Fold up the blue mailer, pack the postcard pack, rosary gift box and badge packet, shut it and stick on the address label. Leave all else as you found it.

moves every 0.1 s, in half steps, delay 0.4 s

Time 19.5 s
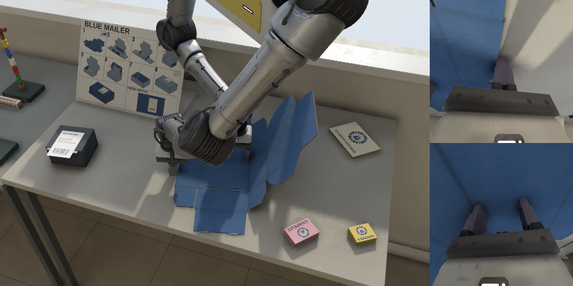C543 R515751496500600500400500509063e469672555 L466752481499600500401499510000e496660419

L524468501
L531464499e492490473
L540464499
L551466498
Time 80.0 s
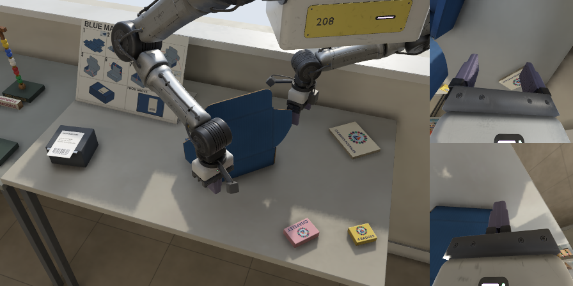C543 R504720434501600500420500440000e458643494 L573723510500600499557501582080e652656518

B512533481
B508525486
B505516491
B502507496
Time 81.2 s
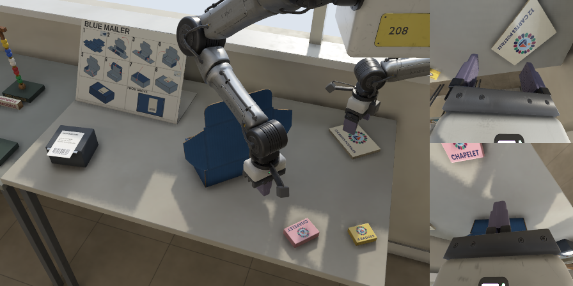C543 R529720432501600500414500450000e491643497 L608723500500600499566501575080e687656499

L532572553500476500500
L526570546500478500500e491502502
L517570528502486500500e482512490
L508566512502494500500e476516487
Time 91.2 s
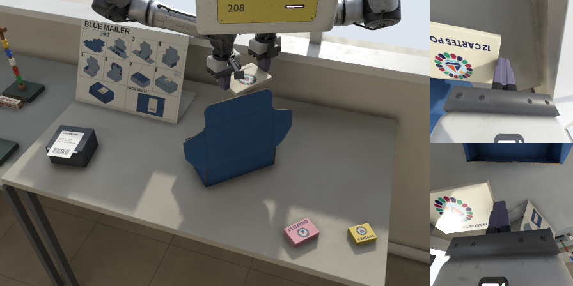C543 R505704525499600499419499442000e429637539 L539704549501600501582499558000e619646538

hold
R487508478502504499500e477520469 L480510466498504501500
R467520454502508499500e460530448 L465520437499508502500
R456526439501510498500 L455524420499508502500
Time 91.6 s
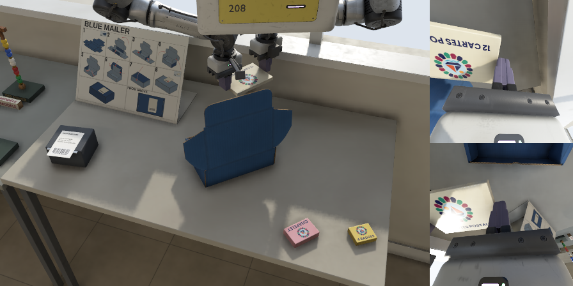C543 R506704525499600499419499442000e429637539 L540704549501600501582499558000e620646538

R461524444501510496500 L458524425499508502500
R463522446503508497500 L461522429499508502500
R462524442501508498500 L458524425499508502500e462540465
R464526441501510498500 L461526423500508500500e463542461
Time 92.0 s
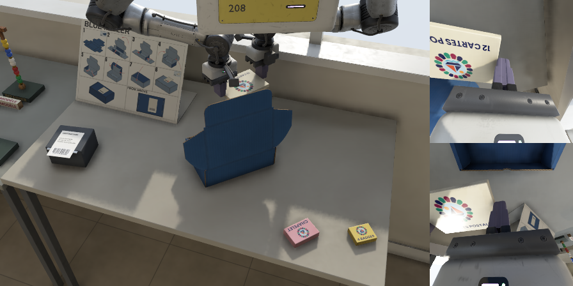C543 R500708516499600499416499446000e423641531 L534707538501600501584499554000e615651535

R470526442501510498500 L467526423500510500500e465538460
R483528441501510498500 L479530424498510501500e478534457
R497532441501508496500e508524477 L492534423498508501500e492530454
R513536443503508497500e523532483 L510536426499508502500e506526454
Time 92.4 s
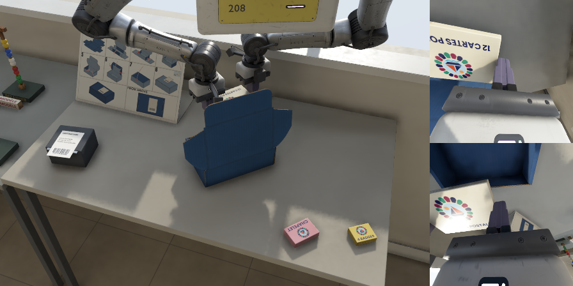C543 R491713503500600500412500452000e416642524 L527713523501600501588498548000e607659528

R521540452502508499500 L518538434499508502500e514520454
R518556470501506498500 L511554458497504503500
R511570490 L500572484497500505500
R505582503 L494586498
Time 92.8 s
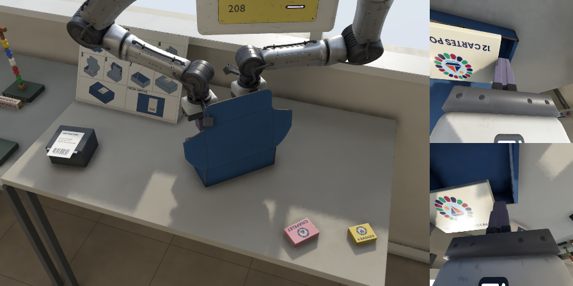C543 R488721490500600500409500458000e416647518 L526720508502600501591498542000e605665519

R505586503 L495588497e483514477
R506572502 L495572495
R506550502 L495550497
R505530505 L496530499
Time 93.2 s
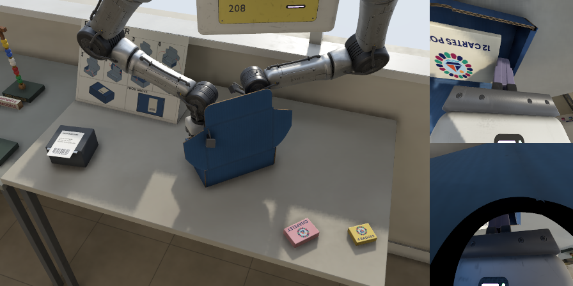C543 R490736486500600500408500460000e422654515 L527736503500600500592500540000e606668513

R503516503 L496516499
R504506501 L497506497
hold
hold
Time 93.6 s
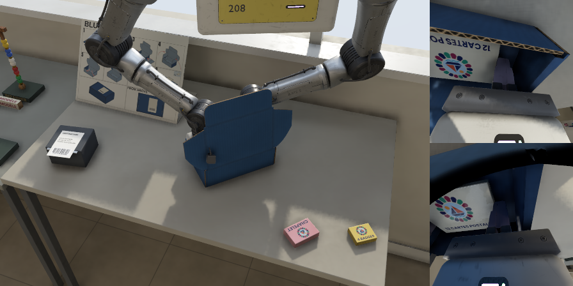C543 R490748486500600500408500460000e427657513 L528748503500600500592500540000e603670510

R498500499 L502498501
R494496498 L507496504
R492480498 L509478505
R494456498500500500510 L505456503500500500510
R498434499e472480505 L502434501e522492510
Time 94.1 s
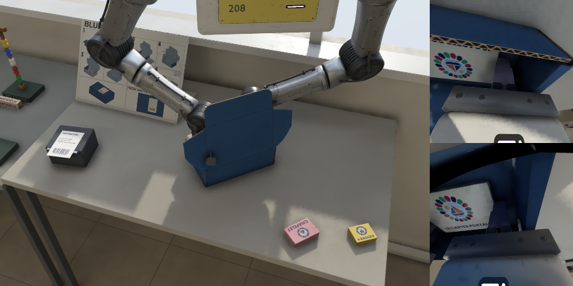C543 R490749486500600500408500460000e427658513 L528749503500600500592500540000e603670510

R502418501500500500540 L496418499500500500540e520490510
R500410500500500500540 L500410500500500500540e519488515
R498418499500500500540 L503418503500500500540
R498448499502500501540 L502450501500500500540
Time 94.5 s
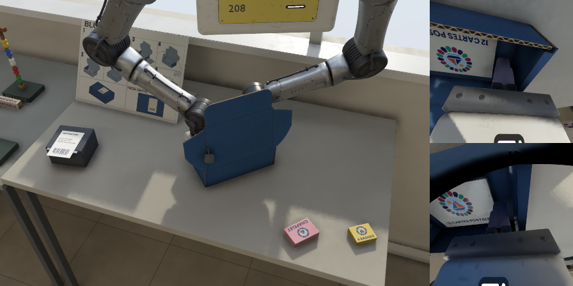C543 R489742486501600500408501460000e422655514 L529742503500600500592501540000e607668512

R499482498500500500540 L500484500500500500540
R499500498500500500538 L500498500500502500540
R499502502 L499500502500502500532
hold
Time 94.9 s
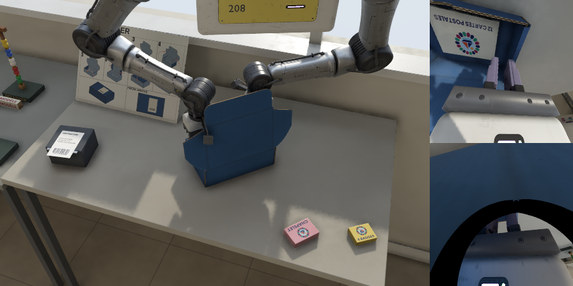C543 R489724486501600500408501460027e417650516 L529724504499600500591501540024e610666516

hold
hold
hold
hold
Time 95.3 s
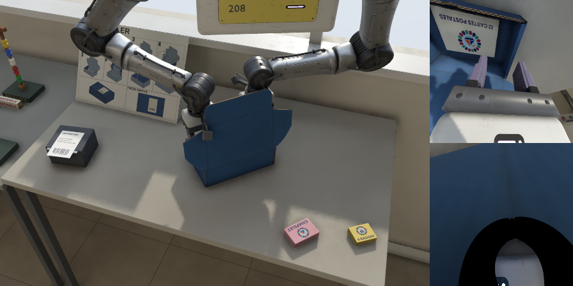C543 R488723486501600501408501460063e417650516 L529723504499600500592501540060e610666516

hold
R502500499 L502500499
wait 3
R464498488500474500500 L533498517
R430496477500446500500 L565498534
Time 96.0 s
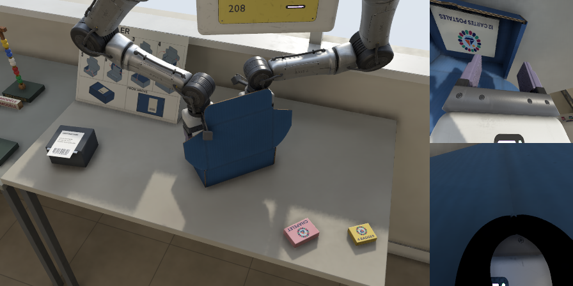C543 R489723486501600501408501460070e418650516 L529723503499600500592501540070e610666515

R419498472500438500500 L576498541e574466510
R420498472500438500500 L574498539e571466505
R425496470500438500500 L578496533e570462500
R431498465500440500500 L580496526e569460496
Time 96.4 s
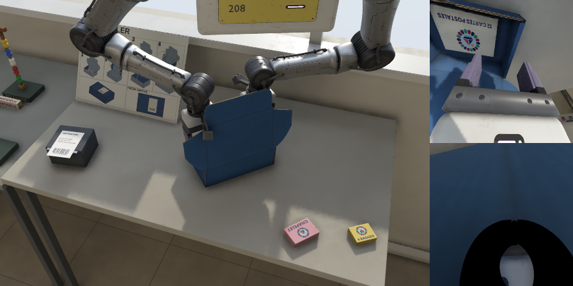C543 R484723484501600501415501448070e410647509 L534723506499600500592501540070e617663517

R444498456500440500500 L583498508e570460486
R456498449500438500500 L582500489e568462477
R469498438500438500500 L577500467e563466467
R481500431500438500500 L567500450e555474459
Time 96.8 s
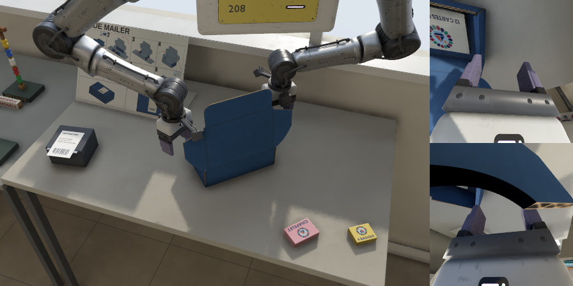C543 R467722477500600501448501414070e395637494 L551722514499600500592501540070e633654517

R497500418500438500500 L558500439e547480455
R514500409500442500511 L551500433501502498516e541482455
R538500407500450500500 L544500427e533484453
R557500412500462500500 L537500423500502500500e529488452
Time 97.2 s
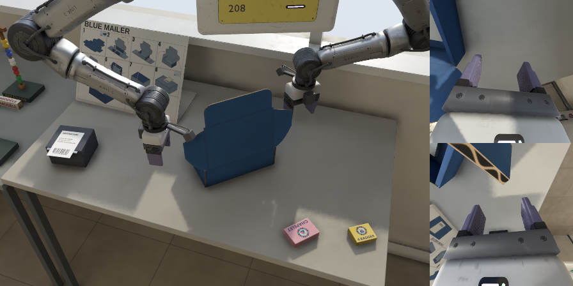C543 R458722465500600501493501400070e390633481 L569722510499600500592501540070e647647510

R571500420500478500500 L532500420498504499500e523492452
R583500431500490500500 L526500420500506500500e519496453
R590504443 L522504419500506500500e514498454
R595506453500498500500 L520506416500504500500e511500453
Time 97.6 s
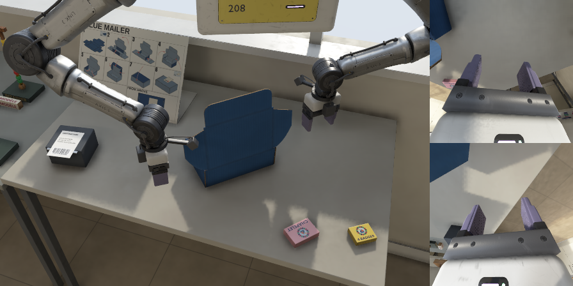C543 R463722446500600501533501406070e395641468 L579722495499600500592501539072e655643500

R602506461 L518506418500504500500e508502455
R604508468 L518510418500504500500e506502456
R606512477 L520512418500506500500
R605514481498498499500 L518512418500506500500
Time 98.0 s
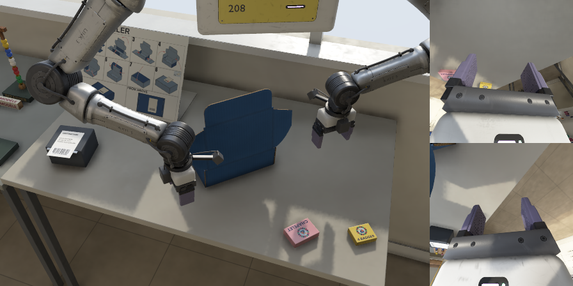C543 R481723431500600501541501409072e411656459 L585722477499600500594501535086e659643490

R606514485 L518514418500504500500
R605514489500498500500 L516514417500504500500
R606514489 L516514417500506500500
R606514489 L516514417
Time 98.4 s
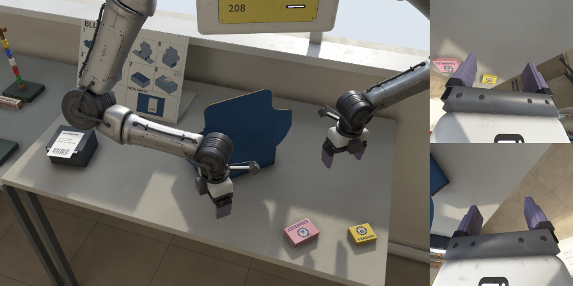C543 R505725425500600501541501409081e432667451 L589724458499600500595501531086e660643480

R606514489500498500500 L517516420500504500500e493506457
R605514489 L517516420498506499500e492504454
R607514487 L518514418498506499500
R598512489 L514514423500504500500
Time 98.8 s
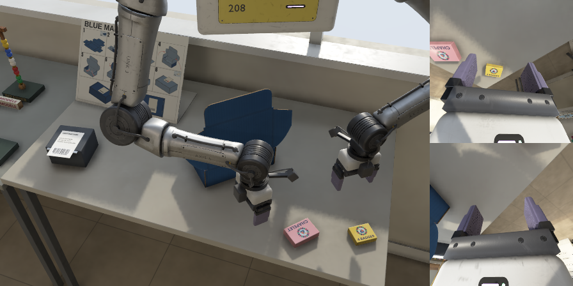C543 R528728422499600501542501409081e454673446 L593728440499600500596501528086e658645471

R559506495 L508510455
R517502498 L502502486
hold
hold
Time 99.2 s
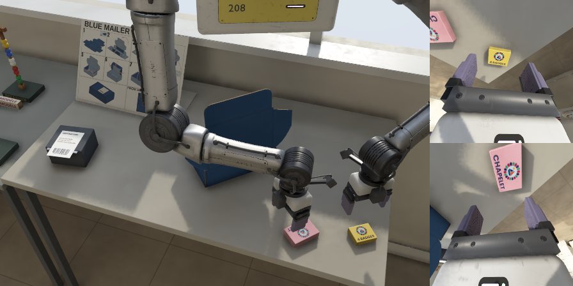C543 R552731419499600502543502410081e478673443 L597731422500600500597501524086e656646462

hold
hold
hold
R502530501498496499500 L502532501
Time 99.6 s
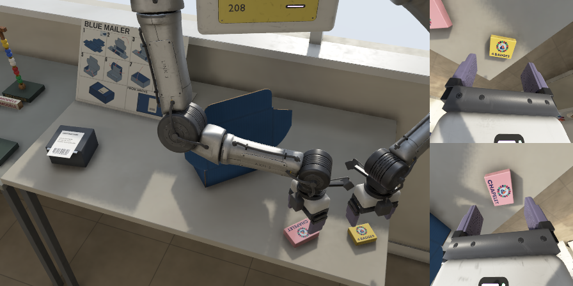C543 R556732419499600502543502410081e480672443 L597732418499600500597501524086e655647461

R504560501496494499500 L504562499
R501564504 L502566501500498500500
R499554502498498499500 L501556498
R500548500 L501550498
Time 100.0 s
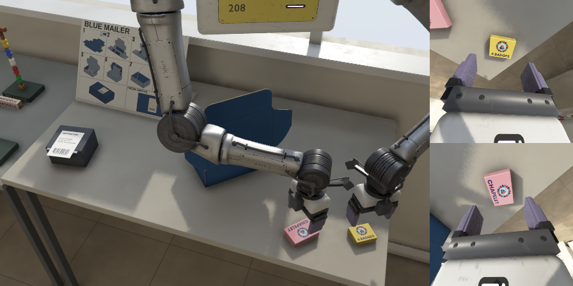C543 R557733419500600501544501410081e480672443 L597732418499600500597501524086e654648461

R500544500 L501544498
R500526500 L500528500
R500508500
hold
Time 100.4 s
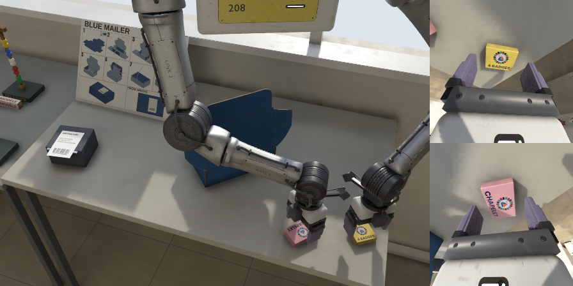C543 R557746419500600499546500411081e485672444 L598746418500600500597500524086e648654461

R500500500500500500496 L502498501500500500496
hold
hold
hold
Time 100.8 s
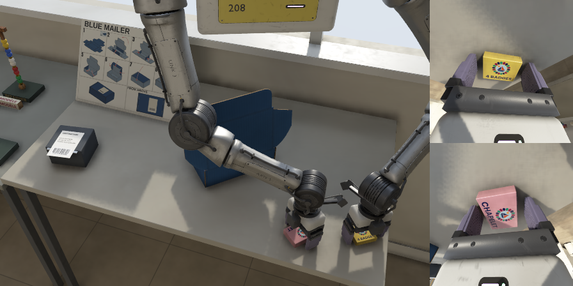C543 R557751419500600499546499411081e486672445 L598751418500600500597500524086e647655461

R500500500500500500496
L500500500500500500496
R500500500500500500496
L500500500500500500496
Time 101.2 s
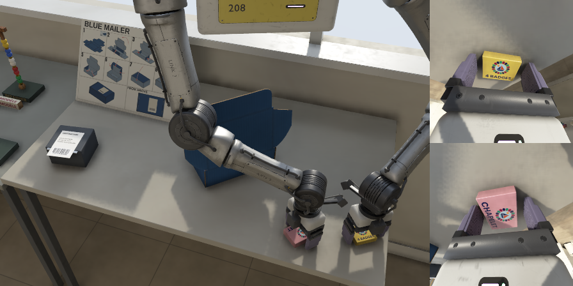C543 R557751419500600499546499411077e486672445 L598751418500600500597500524082e647655461

R500500500500500500496
L500500500500500500496
R500500500500500500496
L500500500500500500496
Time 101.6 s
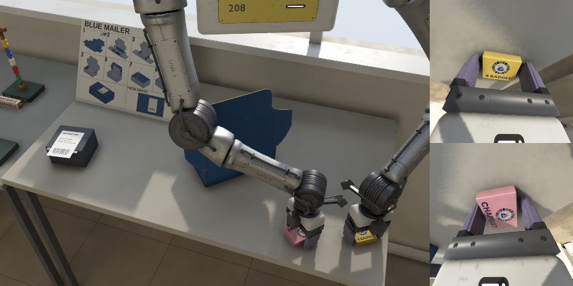C543 R557751419500600499546499411069e486672445 L598751418500600500597500524074e647655461

R500500500500500500496
L500500500500500500496
R500500500500500500496
L500500500500500500496
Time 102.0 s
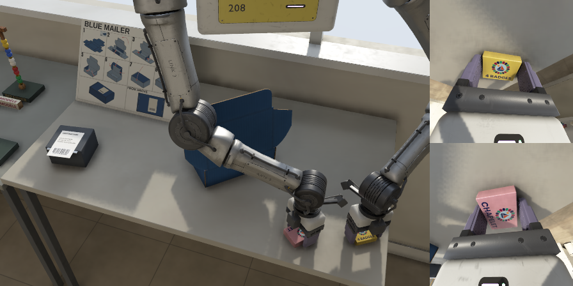C543 R557751419500600499546499411061e486672445 L598751418500600500597500524066e647655461

R500500500500500500496
L500500500500500500496
hold
hold
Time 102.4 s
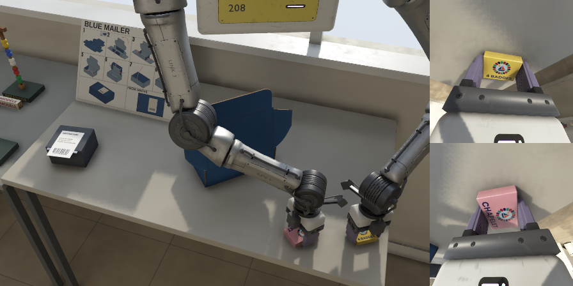C543 R557751419500600499546499411055e486672445 L598751418500600500597500524060e647655461

L500500500500500500506
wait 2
R500478500 L500480500
R500454500 L500456500
R501430498 L500428500e536468497
R500418500 L500416500e538462496
R500442500 L501444498
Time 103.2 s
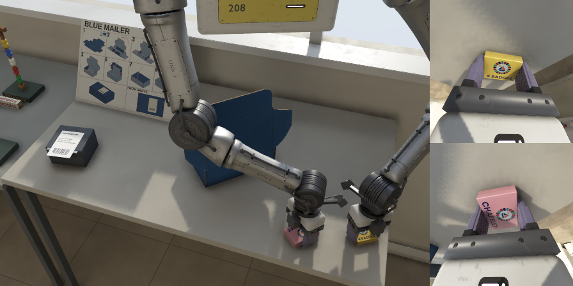C543 R557749420500600499546499411054e485672445 L598749418500600500597500524059e648654461

L500482500
hold
hold
R460492504 L493492535500498500500
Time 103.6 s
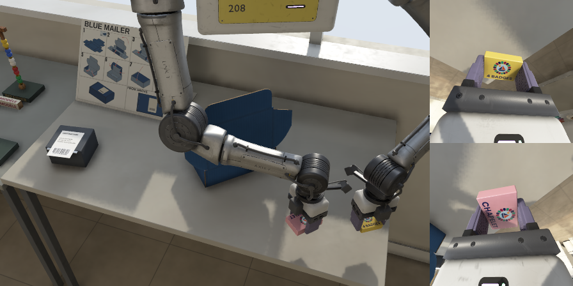C543 R557734419500600499546499411054e480673443 L598735418500600500597500524059e654648461

R415486508 L482484574500496500500
R393488515502502501500 L476484591500494500500
R395486513 L480482590
R400484508500502500500 L483480585500496500500
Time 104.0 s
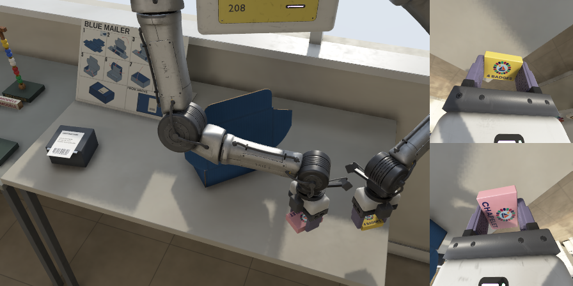C543 R554733419500600499546499411054e476673443 L598734421500600500597500525059e655647463

R398484510500502500500 L481482586500494500500
R395486511 L480484588502494501500e507492537
R397486512500502500500 L480484588502496501500e507492537
R400484510 L481484586500496500500e501494542
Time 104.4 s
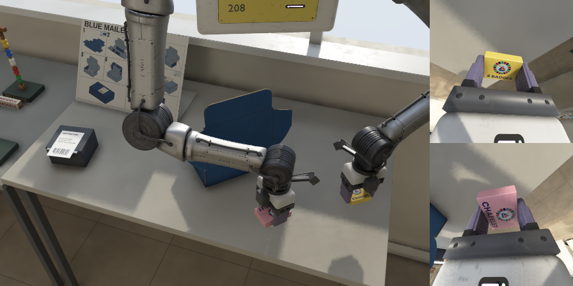C543 R531730422500600499545499411054e453673447 L593730440500600499596500528059e658645473

R399486514502502501500 L480486588500496500500e498496545
R399488520502502501500 L480488588500496500500e496498545
R401488523500502500500 L480490588500494500500e494500546
R403490530500502500500 L480492588e489500547
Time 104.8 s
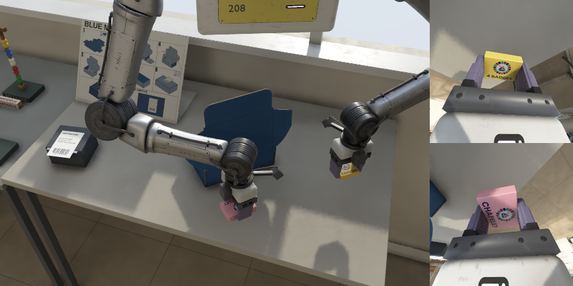C543 R508727424500600499544499410054e431667451 L589726460499600500595501532059e659644482

R405492537500504500500 L478496589500496500500e487500548
R409496546 L474498588500496500500
R413498555 L469500585500496500500
R421500564500502500500 L463500583500496500500
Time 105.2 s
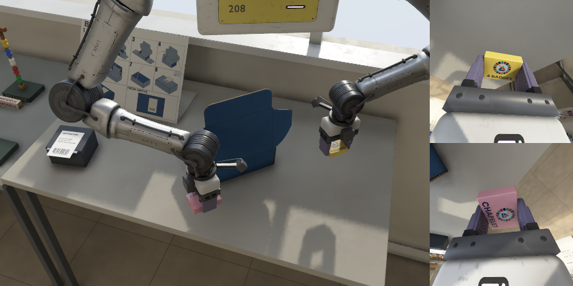C543 R486724430500600500542499409054e412657458 L584724479499600500593501535059e658643492

R429500572 L458500580
R444500584 L449500575e459520545
R459500592 L442500569e451524543
R480500598 L431500556e441528542
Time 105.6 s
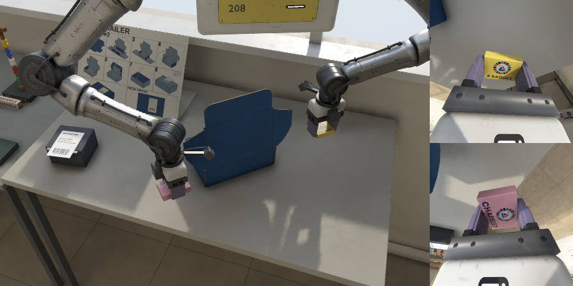C543 R466723442500600499541499409054e396643467 L577723498499600499592501539059e653645504

R500500599 L423500541502498501500e434532538
R527500592 L417500517e428538528
R552502584 L414502497e423540517
R575502566 L416502480e424540506
